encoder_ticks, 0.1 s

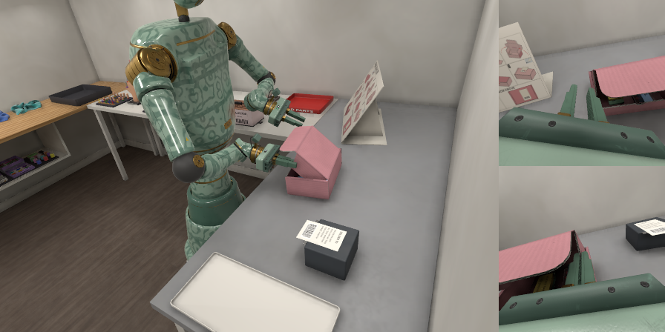R joints 38 28 -95 105 -17 -108 141, 440 -106 129, 99 -7 -13, -8 -100 -4, 2. L joints 30 39 -78 131 -1 -103 87, 407 132 178, 91 -1 -41, -19 -90 -40, 20. Torso joints 383. Base. Camera 691 -937 671, -39 76 -52, 92 38 -13
2476,2369,966,3240,1857,815,3649,2,2384,2497,1161,3537,2036,882,3042,20,383,0,0,2048

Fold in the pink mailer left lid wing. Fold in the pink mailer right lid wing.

2476,2370,967,3243,1856,814,3649,0,2460,2439,1239,3602,2362,697,2811,34,382,0,0,2048
